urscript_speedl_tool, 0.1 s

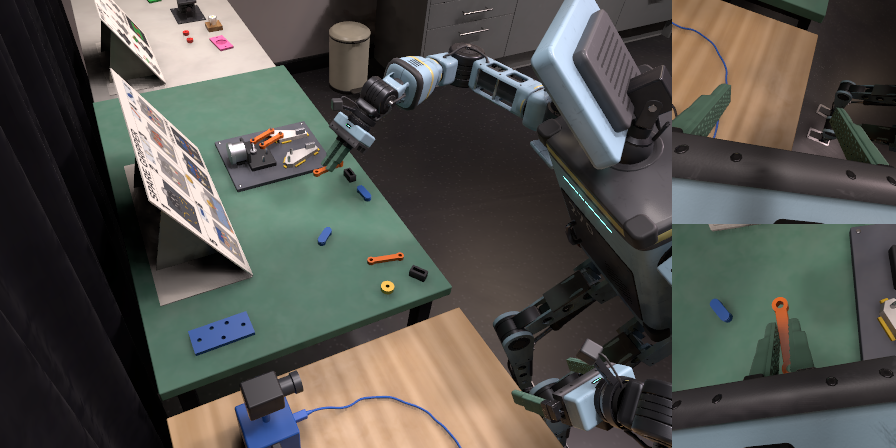R -6 834 1062, -58 71 -40, -57 1 82, 12. L 352 777 437, -34 71 62, 87 0 48, 110. Base. Camera 938, 1 70 71, 100 -1 0

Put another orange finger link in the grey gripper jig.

speedl(in_tool([0.066, 0.265, 0.046, -0.59, 0.02, 0.57]), a=5) # right
rq_move(255) # right
speedl(in_tool([0.000, 0.000, 0.000, 0.00, 0.00, 0.00]), a=5) # left
rq_move(0) # left
set_base([0.000, 0.000, 0.00])
